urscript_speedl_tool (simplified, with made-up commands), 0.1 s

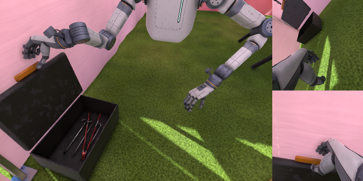R -388 310 510, -57 78 -27, -78 -41 47, 44, tips 15 17 125, 21 77 125, 4 76 125, -12 77 122, -28 79 110. L 310 603 544, 2 97 -26, 100 1 9, 57, tips 15 -10 124, 21 -83 125, 4 -83 126, -12 -83 122, -28 -85 109. Camera 760, 1 67 74, 100 -1 0

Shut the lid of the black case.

right: speedl(in_tool([-0.016, -0.004, 0.025, 0.00, 0.00, 0.00]), a=5)
right: rq_move(138)
right: set_thumb([0.000, 0.000, 0.000])
right: set_index([0.000, 0.000, 0.000])
right: set_middle([0.000, 0.000, 0.000])
right: set_ring([0.000, 0.000, 0.000])
right: set_little([0.000, 0.000, 0.000])
left: speedl(in_tool([0.000, 0.000, 0.000, 0.00, 0.00, 0.00]), a=5)
left: rq_move(103)
left: set_thumb([0.000, 0.000, 0.000])
left: set_index([0.000, 0.000, 0.000])
left: set_middle([0.000, 0.000, 0.000])
left: set_ring([0.000, 0.000, 0.000])
left: set_little([0.000, 0.000, 0.000])
